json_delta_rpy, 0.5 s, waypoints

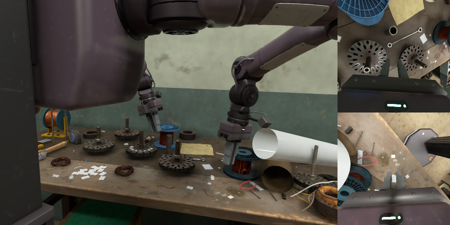R 398 -283 867, -10 12 -99, -88 46 14, 12. L 537 46 893, 0 -32 -95, -25 -92 31, 21. Base. Camera -259 -356 1123, 90 39 -17, 40 -92 3

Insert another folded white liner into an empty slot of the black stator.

{"right": {"position": {"x": 74.2, "y": 115.7, "z": 36.6}, "rotation": {"roll": 19.0, "pitch": 3.6, "yaw": 19.9}, "grip": 0.10}, "left": {"position": {"x": -13.0, "y": -37.5, "z": 68.9}, "rotation": {"roll": -18.5, "pitch": -22.6, "yaw": -27.6}}}
